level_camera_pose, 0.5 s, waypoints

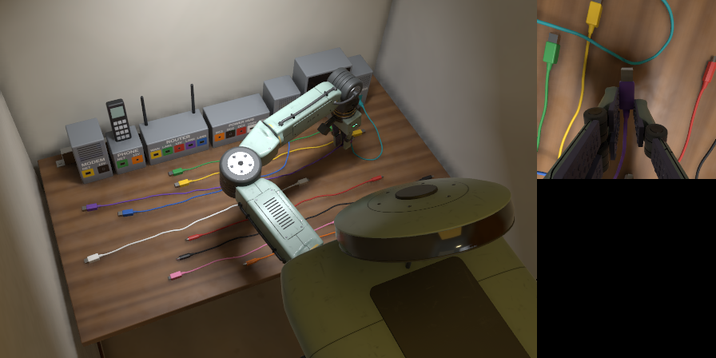R 283 1238 1098, 16 98 12, 62 0 -79, 14. Base. Camera 2123, 4 79 61, 100 -6 0
R571810525516598512562500421014 B500500500

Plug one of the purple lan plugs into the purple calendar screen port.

R565809534507598518594500465000
